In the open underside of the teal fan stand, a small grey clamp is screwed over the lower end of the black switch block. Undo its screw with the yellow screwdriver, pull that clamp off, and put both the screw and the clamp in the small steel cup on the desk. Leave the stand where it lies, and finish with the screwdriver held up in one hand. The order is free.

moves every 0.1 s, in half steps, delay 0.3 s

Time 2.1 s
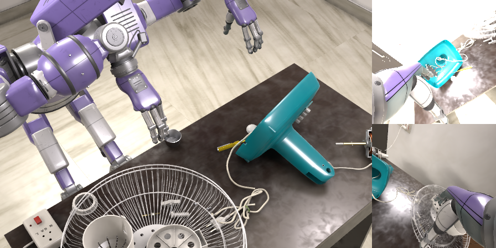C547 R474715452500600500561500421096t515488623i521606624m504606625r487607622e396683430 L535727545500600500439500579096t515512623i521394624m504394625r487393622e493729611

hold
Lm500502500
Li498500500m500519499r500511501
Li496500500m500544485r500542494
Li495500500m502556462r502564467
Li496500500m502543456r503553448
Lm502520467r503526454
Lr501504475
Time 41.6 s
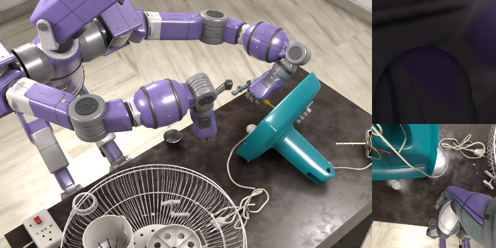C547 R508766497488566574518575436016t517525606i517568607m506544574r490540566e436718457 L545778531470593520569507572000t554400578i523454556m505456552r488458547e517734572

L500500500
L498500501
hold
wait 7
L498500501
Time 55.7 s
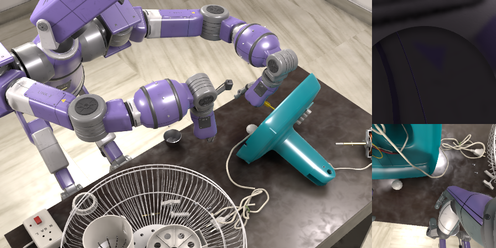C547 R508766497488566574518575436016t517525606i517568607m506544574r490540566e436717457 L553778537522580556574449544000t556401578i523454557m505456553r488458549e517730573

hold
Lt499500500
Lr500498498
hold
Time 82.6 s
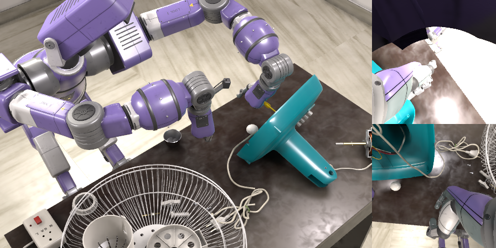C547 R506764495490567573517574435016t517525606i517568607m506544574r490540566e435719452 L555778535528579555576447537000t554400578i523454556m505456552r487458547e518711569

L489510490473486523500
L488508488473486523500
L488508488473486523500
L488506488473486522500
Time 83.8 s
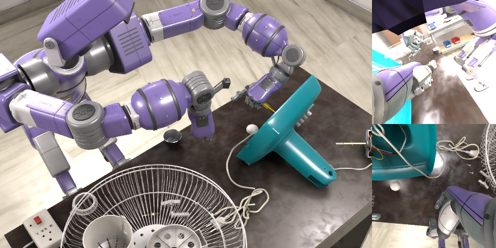C547 R506764495489567573517574435016t517525606i517568607m506544574r490540566e435719452 L545781526473596502568518571000t554400578i523454556m505456552r487458547e518722576

L491490486477484526500
L491488486477484526500
L493488485475484527500
L493486485477484526500
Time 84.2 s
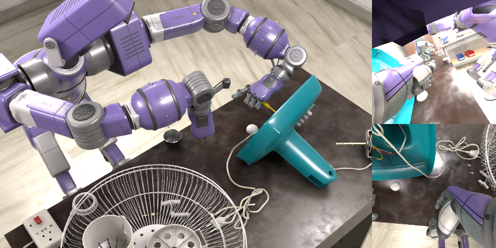C547 R506764495489567573517574435016t517525606i517568607m506544574r490540566e435719452 L542778522455588482554542572000t554400578i523454556m505456552r487458547e518725576

L493486485477484526500
L495484485475484527500
L496484486475482527500
L498484486477482526500
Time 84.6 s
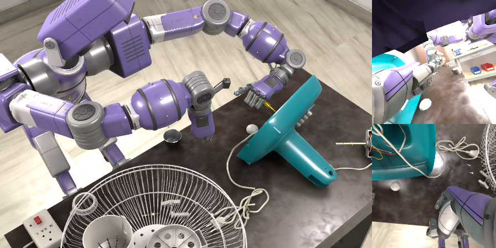C547 R506764495489567573517574435016t517525606i517568607m506544574r490540566e435719452 L540775518443573462536563569000t554400578i523454556m505456552r487458547e518728577

L499484487476482524500
L500482487476482524500
L501482488478482523500
L500486491481484520500
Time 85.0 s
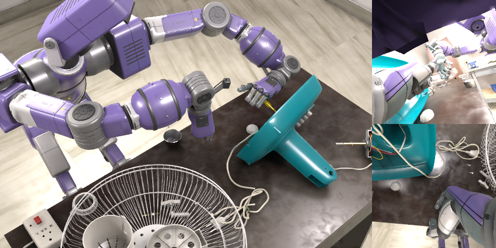C547 R506764495489567573517574435016t517525606i517568607m506544574r490540566e435719452 L539770514437551441511581558000t554400578i523454556m505456552r487458547e517731578

L499490494487488515500
L501494497493494508500
hold
hold
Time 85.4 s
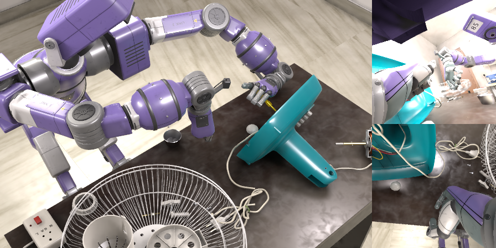C547 R506764495489567573517574435016t517525606i517568607m506544574r490540566e435719452 L540767511438535430494587548000t554400578i523454556m505456552r487458547e517733580

hold
L498504501507504492500
L496508502513508485500
L497508503514508483500
L499508503515508484500
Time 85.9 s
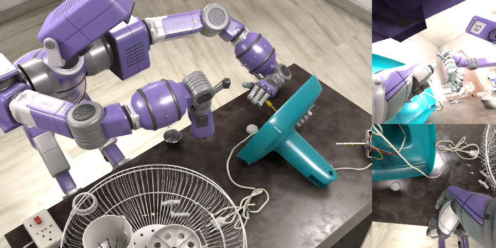C547 R506764495489567573517574435016t517525606i517568607m506544574r490540566e435719452 L539767511438536431496587549000t554400578i523454556m505456552r487458547e517733580

L497504503510506489500
L495500504
L494500507505504496500
L496504511509506491500
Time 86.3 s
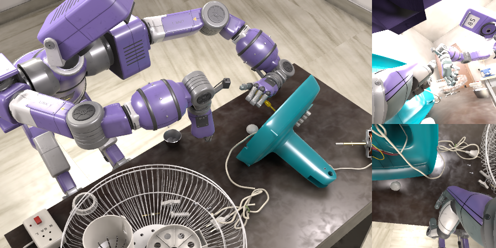C547 R506764496489567573517574435016t517525606i517568607m506544574r490540566e435719452 L539769512439549438507582557000t554400578i523454556m505456552r487458547e516731581

L495512518519514478500
L496518524531524466500
L503526530544532451500e504484494
L511532534554538440500e504480494
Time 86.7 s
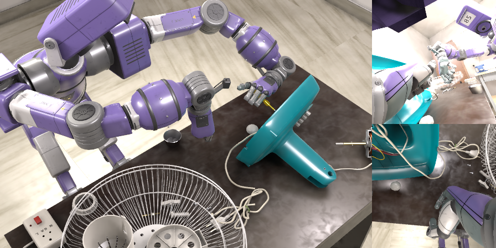C547 R506764495489567573517574435016t517525606i517568607m506544574r490540566e435719452 L538770514439555443515578561000t554400578i523454556m505456552r487458547e516730582

L519530537560540435500
L526522537560538435500
L530512537565538435500
L532504536565536437500
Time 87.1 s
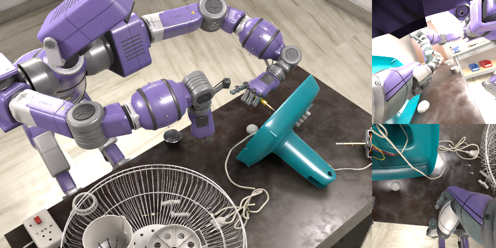C547 R506764495489567573517574435016t517525606i517568607m506544574r490540566e435719452 L540777522457588481554542573000t554400578i523454556m505456552r487458547e516726582

L532492531569536439500
L532480527569536444500
L532472522571538443500e507464459
L531468519571538443500
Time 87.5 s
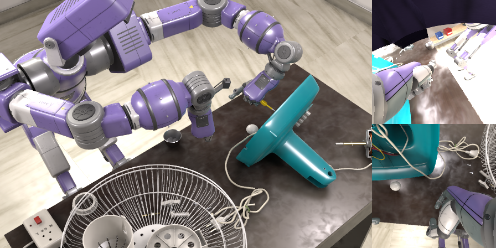C547 R506764495489567573517574435016t517525606i517568607m506544574r490540566e435719453 L548780532504595531578478559000t554400578i523454556m505456552r487458547e517719578

L527464512568538442500
L526462503568538442500e502452437
L523464498564538439500e496438420
L523466494562540438500e494446415
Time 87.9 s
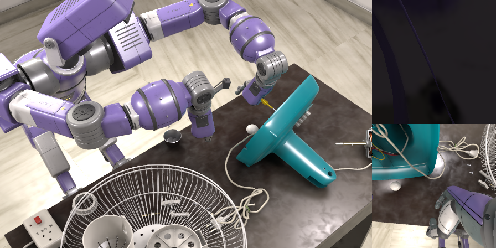C547 R506764496489567573517574435016t517525606i517568607m506544574r490540566e435719453 L557772538552557564567426512000t554400578i523454556m505456552r487458547e518711569

L517472490552536445500e496474425
L510478489544530451500e499494436
L505486491532522463500
L501490493521514475500
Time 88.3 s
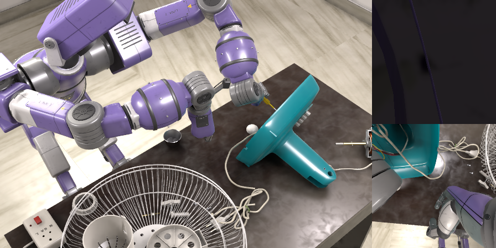C547 R506764495489567573517574435016t517525606i517568607m506544574r490540566e435719453 L564761537583491554519412456000t554400578i523454556m505456552r487458547e517701553

L500494496512506488500
hold
hold
hold
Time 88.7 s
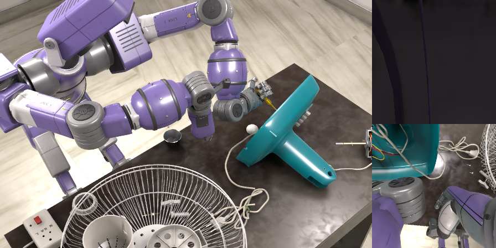C547 R506764495489567573517574435016t517525606i517568607m506544574r490540566e435719452 L565758534585466541496419441000t554400578i523454556m505456552r487458547e517702545

L499498498506504495500
L498496496512508488500
L495494494515508484500
L495496494515508484500
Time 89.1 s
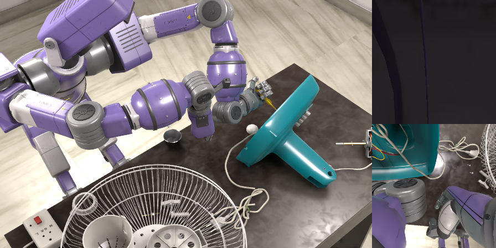C547 R506764495489567573517574435016t517525606i517568607m506544574r490540566e435719452 L565757534585464539494421439000t554400578i523454556m505456552r487458547e517702544

L497498495
L501500497503502497500
L502500499
hold
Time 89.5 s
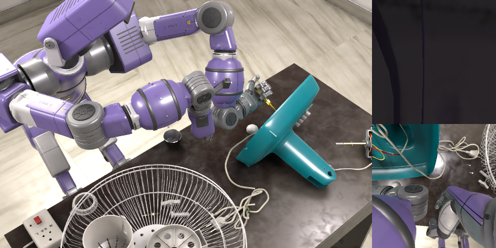C547 R506764495489567573517574435016t517525606i517568607m506544574r490540566e435719452 L564756533582452531483428433000t554400578i523454556m505456552r487458547e517703539

L502500499
hold
L502500499
hold
hold
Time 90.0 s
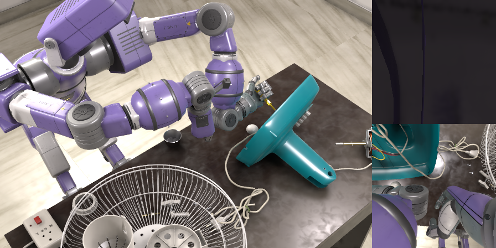C547 R506764495489567573517574435016t517525606i517568607m506544574r490540566e435719452 L564756532582452531483428433000t554400578i523454556m505456552r487458547e517703539

hold
hold
hold
L502502499
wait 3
L501502502496498506500
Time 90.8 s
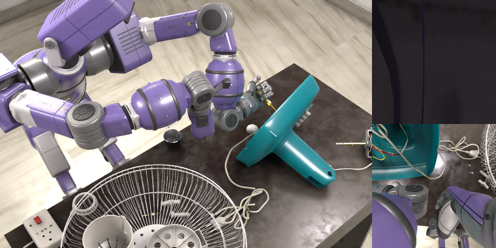C547 R506764495489567573517574435016t517525606i517568607m506544574r490540566e435719452 L565756532582452531483428433000t554400578i523454556m505456552r487458547e517704539

L502506504490494511500
L503508505483490517500
L501510506480486523500
L499514507477486526500
L499514507477486526500
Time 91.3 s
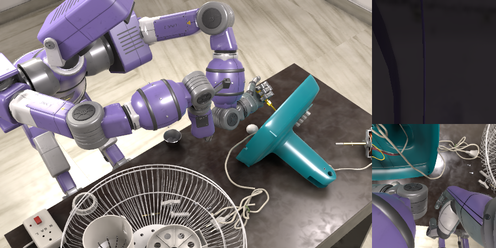C547 R506764495489567573517574435016t517525606i517568607m506544574r490540566e435719452 L565758533584460537491423437000t554400578i523454556m505456552r487458547e517703542

L499512507477484526500
L499512507479484525500
L496512506477484526500
L495512504477484526500
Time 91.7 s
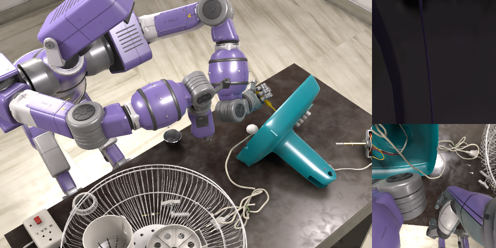C547 R506764495489567573517574435016t517525606i517568607m506544574r490540566e435719452 L565761535585481549510415449000t554400578i523454556m505456552r487458547e518702549

L495512503477484526500
L495512503477486526500
L493514503476484524500
L492516502475484523500
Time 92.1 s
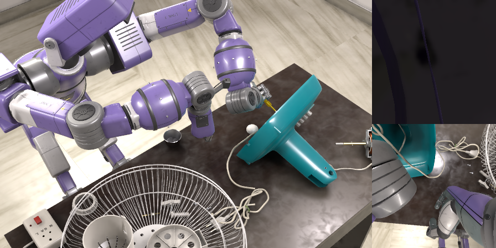C547 R506764495489567573517574435016t517525606i517568607m506544574r490540566e435719452 L564765537578509562535412469000t554400578i523454556m505456552r487458547e518702555

L491516500473484523500
L491514500473484522500
L490514498473484522500
L490516498473486522500
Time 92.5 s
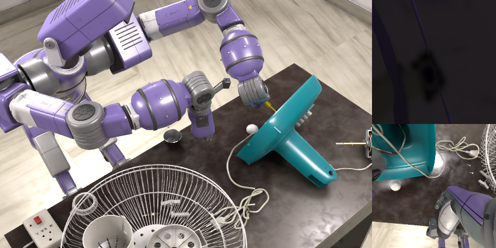C547 R506764495489567573517574435016t517525606i517568607m506544574r490540566e435719452 L562769537569530566551415486000t554400578i523454556m505456552r487458547e518704560

L490516498473486522500
L489516496473484522500
L489514496473486522500
L489514494473486522500
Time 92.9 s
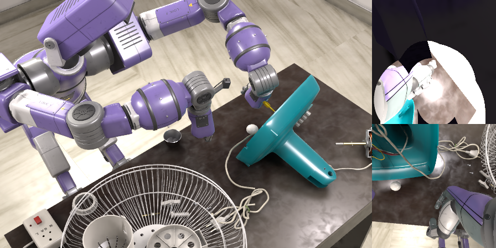C547 R506764495489567573517574435016t517525606i517568607m506544574r490540566e435719452 L559774537552556564565425512000t554400578i523454556m505456552r487458547e518707566

L487514495473486522500
L488512492473486522500
L488510492473486522500
L489510490471486522500
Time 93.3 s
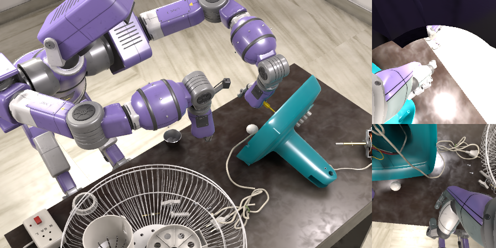C547 R506764496489567573517574435016t517525606i517568607m506544574r490540566e435719452 L556777536537573557573439531000t554400578i523454556m505456552r487458547e518711571

L489510490471486522500
L489508490473486522500
L487506491473484522500
L486506489470484521500
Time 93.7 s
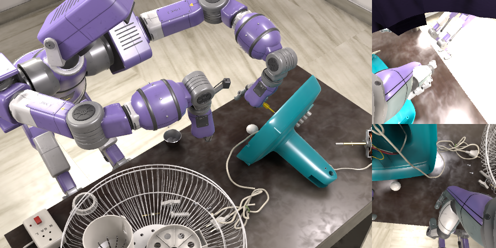C547 R506764495489567573517574435016t517525606i517568607m506544574r490540566e435719452 L553780533519588544577459549000t554400578i523454556m505456552r487458547e517715574

L488506488470486521500
L490502487471486522500
L490498487473486523500
L490496487473486523500
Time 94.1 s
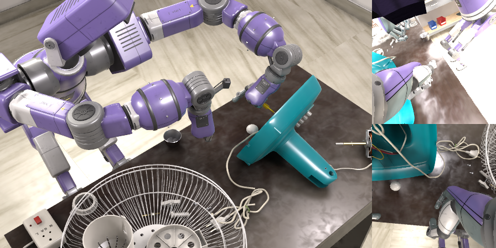C547 R506764495489567573517574435016t517525606i517568607m506544574r490540566e435719452 L549782530498597524575486564000t554400578i523454556m505456552r487458548e517719578

L490494487474486525500
L490494487474484525500
L490492487476484524500
L490490487476484524500
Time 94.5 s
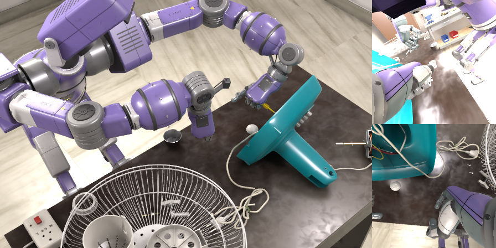C547 R506764495489567573517574435016t517525606i517568607m506544574r490540566e435719452 L546782526481598507570509571000t554400578i523454556m505456552r487458548e517722578

L491488486474484525500
L491488486474482525500
L492488488476482524500
L494488487476482524500
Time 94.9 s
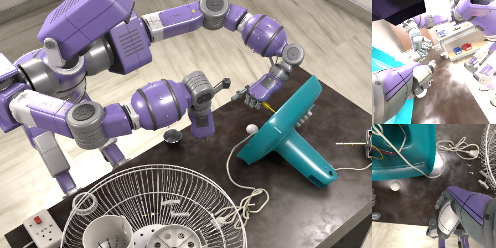C547 R506764495489567573517574435016t517525606i517568607m506544574r490540566e435719452 L543779522461591484556537574000t554400578i523454556m505456552r487458548e517724578

L496486486473482523500
L496486486473482523500
L497486488476482524500
L497484488476482524500
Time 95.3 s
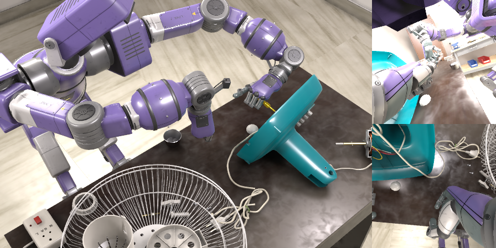C547 R506764495489567573517574435016t517525606i517568607m506544574r490540566e435719452 L541776518449578463538559572000t554400578i523454556m505456552r487458548e517728580

L499482487476482524500
L499482487476482524500
L501482488478480523500
L502484490478480523500
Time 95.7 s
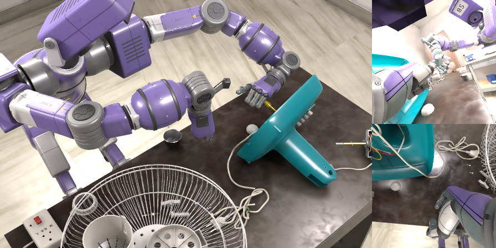C547 R506764495489567573517574435016t517525606i517568607m506544574r490540566e435719452 L540772515442560445517576563000t554400578i523454556m505456552r487458547e516730581

L503486492481484520500
L501490493486488513500
L501494497492494506500
L500498500
